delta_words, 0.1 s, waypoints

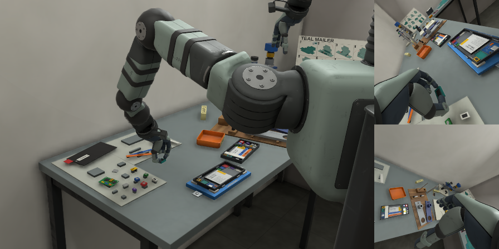R 289 216 1161, 0 100 0, -9 0 100, 81, tips 13 -10 103, 18 89 104, 3 90 105, -11 90 102. L -48 564 1060, 7 99 -11, -48 -6 -88, 12, tips 14 -21 91, 15 -55 92, 5 -37 56, -8 -35 50. Base. Camera 618, 2 38 92, 100 -5 0

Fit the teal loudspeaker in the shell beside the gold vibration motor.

R right 0 tipaway 0 L right 69 down 2 near 26 tipnear 4 cw 5 tipright 2 close 12t500497498i500505498m500500500r500500500 B500500500
